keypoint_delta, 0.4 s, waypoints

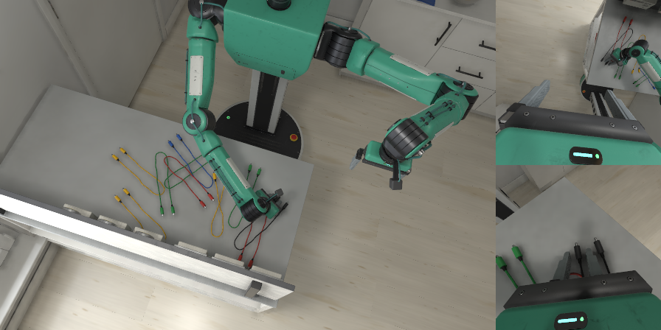R 193 1449 463, 48 77 42, 66 0 -75, 30. L 407 963 395, 0 100 0, -95 0 30, 110. Base. Camera 1468, 5 92 39, 100 -6 0

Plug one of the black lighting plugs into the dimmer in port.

R501503501500500499500500499 L500500500500500500500500500 B500500500
